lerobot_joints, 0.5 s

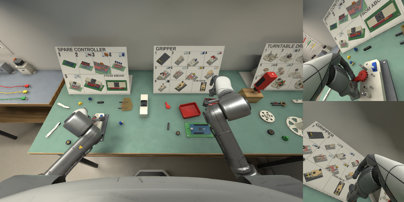R joints -1 23 -17 134 -16 -69 38, 550 -306 1042, 49 -9 -87, 85 -15 50, 7, tips 17 34 122, 18 68 124, 7 47 80, -11 43 71. L joints -8 34 -30 130 -15 -96 63, 421 352 899, -2 16 -99, -85 -52 -6, 1, tips 18 -38 121, 19 -62 124, 7 -49 69, -11 -46 61. Torso joints 843. Base. Head 0 55. Camera 125 0 1531, 57 0 -82, 0 -100 0
{"right_j1.pos": -1.3, "right_j2.pos": 23.3, "right_j3.pos": -16.6, "right_j4.pos": 133.6, "right_j5.pos": -15.9, "right_j6.pos": -68.7, "right_j7.pos": 37.9, "right_grip.pos": 7, "right_thumb_x.pos": 17.0, "right_thumb_y.pos": 34.3, "right_thumb_z.pos": 122.3, "right_index_x.pos": 18.1, "right_index_y.pos": 67.8, "right_index_z.pos": 123.5, "right_middle_x.pos": 7.0, "right_middle_y.pos": 46.8, "right_middle_z.pos": 80.0, "right_ring_x.pos": -10.7, "right_ring_y.pos": 43.4, "right_ring_z.pos": 71.2, "left_j1.pos": -7.7, "left_j2.pos": 34.4, "left_j3.pos": -29.6, "left_j4.pos": 130.4, "left_j5.pos": -15.1, "left_j6.pos": -95.6, "left_j7.pos": 63.3, "left_grip.pos": 1, "left_thumb_x.pos": 17.7, "left_thumb_y.pos": -38.4, "left_thumb_z.pos": 121.4, "left_index_x.pos": 19.2, "left_index_y.pos": -62.0, "left_index_z.pos": 123.5, "left_middle_x.pos": 7.0, "left_middle_y.pos": -48.7, "left_middle_z.pos": 68.7, "left_ring_x.pos": -10.9, "left_ring_y.pos": -46.4, "left_ring_z.pos": 61.3, "t1.pos": 843.2, "forward.pos": 0.0, "left.pos": 0.0, "turn_left.pos": 0.0, "pan.pos": 0.0, "tilt.pos": 55.0}

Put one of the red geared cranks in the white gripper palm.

{"right_j1.pos": -1.3, "right_j2.pos": 23.3, "right_j3.pos": -16.6, "right_j4.pos": 133.6, "right_j5.pos": -15.9, "right_j6.pos": -68.7, "right_j7.pos": 38.0, "right_grip.pos": 6, "right_thumb_x.pos": 17.6, "right_thumb_y.pos": 35.1, "right_thumb_z.pos": 122.3, "right_index_x.pos": 18.0, "right_index_y.pos": 67.9, "right_index_z.pos": 123.5, "right_middle_x.pos": 6.9, "right_middle_y.pos": 46.8, "right_middle_z.pos": 79.5, "right_ring_x.pos": -10.7, "right_ring_y.pos": 43.0, "right_ring_z.pos": 71.0, "left_j1.pos": -8.4, "left_j2.pos": 34.3, "left_j3.pos": -28.7, "left_j4.pos": 129.9, "left_j5.pos": -14.1, "left_j6.pos": -93.6, "left_j7.pos": 63.7, "left_grip.pos": 0, "left_thumb_x.pos": 18.6, "left_thumb_y.pos": -42.9, "left_thumb_z.pos": 120.0, "left_index_x.pos": 20.0, "left_index_y.pos": -58.0, "left_index_z.pos": 121.9, "left_middle_x.pos": 7.0, "left_middle_y.pos": -48.8, "left_middle_z.pos": 68.7, "left_ring_x.pos": -10.9, "left_ring_y.pos": -46.5, "left_ring_z.pos": 61.4, "t1.pos": 843.2, "forward.pos": 0.0, "left.pos": 0.1, "turn_left.pos": 0.0, "pan.pos": 0.2, "tilt.pos": 55.0}
